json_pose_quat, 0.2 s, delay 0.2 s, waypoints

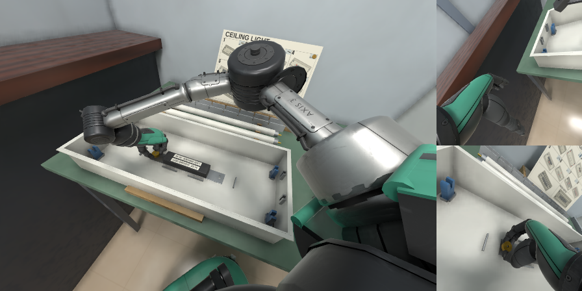R 535 -63 23, 0 0 -100, 44 -90 0, 17, tips 14 31 124, 25 63 125, 6 63 125, -11 43 56, -22 42 51. L 460 285 142, 0 0 -100, -100 0 0, 96, tips 15 12 123, 21 -106 124, 4 -106 125, -13 -107 122, -28 -104 102. Base. Head -32 37. Camera 151 -45 428, 56 -42 -71, -52 -85 9
{"right": {"position": [0.535, -0.063, 0.023], "rotation": [0.002, 0.975, 0.224, 0.001], "gripper": 0.017, "thumb": [0.014, 0.031, 0.124], "index": [0.025, 0.063, 0.125], "middle": [0.006, 0.063, 0.125], "ring": [-0.011, 0.043, 0.056], "little": [-0.022, 0.042, 0.051]}, "left": {"position": [0.460, 0.285, 0.142], "rotation": [0.001, -0.708, 0.707, 0.001], "gripper": 0.096, "thumb": [0.015, 0.012, 0.123], "index": [0.021, -0.106, 0.124], "middle": [0.004, -0.106, 0.125], "ring": [-0.013, -0.107, 0.122], "little": [-0.028, -0.104, 0.102]}, "base": [0.000, 0.000, 0.000], "head": [-0.553, 0.647]}

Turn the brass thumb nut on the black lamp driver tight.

{"right": {"position": [0.536, -0.062, 0.023], "rotation": [0.005, 0.996, -0.085, -0.001], "gripper": 0.002, "thumb": [0.019, 0.049, 0.117], "index": [0.022, 0.053, 0.122], "middle": [0.006, 0.056, 0.121], "ring": [-0.010, 0.043, 0.056], "little": [-0.021, 0.040, 0.052]}, "left": {"position": [0.461, 0.285, 0.141], "rotation": [0.000, -0.707, 0.707, 0.000]}, "base": [0.000, 0.000, 0.001], "head": [-0.551, 0.648]}
